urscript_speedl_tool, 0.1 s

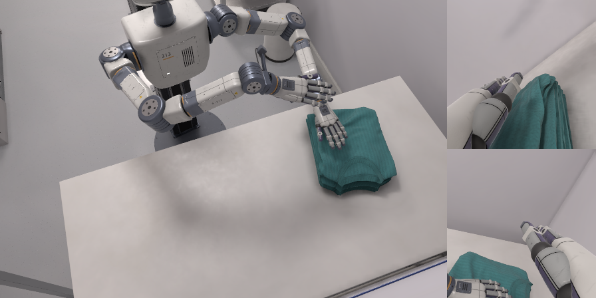R 215 950 689, 33 92 20, 94 -31 -14, 30, tips 55 104 74, 27 144 97, 5 154 102, -18 145 97, -40 123 85. L 358 1260 699, 14 90 -42, -29 44 85, 30, tips 56 -104 74, 27 -144 97, 4 -153 102, -17 -144 98, -40 -123 85. Base. Camera 1333, -3 89 46, 100 4 0

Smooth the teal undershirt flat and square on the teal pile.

speedl(in_tool([0.000, 0.000, 0.000, 0.00, 0.00, 0.00]), a=5) # right
rq_move(178) # right
set_thumb([0.000, 0.000, 0.000]) # right
set_index([0.000, 0.000, 0.000]) # right
set_middle([0.000, 0.000, 0.000]) # right
set_ring([0.000, 0.000, 0.000]) # right
set_little([0.000, 0.000, 0.000]) # right
speedl(in_tool([-0.046, 0.003, -0.144, -0.20, 0.07, -0.04]), a=5) # left
rq_move(177) # left
set_thumb([0.000, 0.000, 0.000]) # left
set_index([0.000, 0.000, 0.000]) # left
set_middle([0.000, 0.000, 0.000]) # left
set_ring([0.000, 0.000, 0.000]) # left
set_little([0.000, 0.000, 0.000]) # left
set_base([0.000, 0.000, 0.00])
